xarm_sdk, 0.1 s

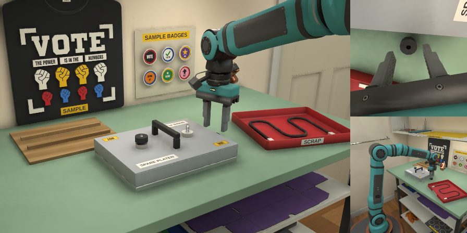R 702 -72 47, 0 0 -100, 95 31 0, 47. Camera -69 590 432, 78 -53 -34, -56 -83 2
arm.set_servo_cartesian([702.2, -72.3, 47.5, 179.9, -0.1, 108.0])
arm.set_gripper_position(362)

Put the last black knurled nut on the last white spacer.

arm.set_servo_cartesian([702.0, -70.5, 46.5, 179.9, -0.1, 106.5])
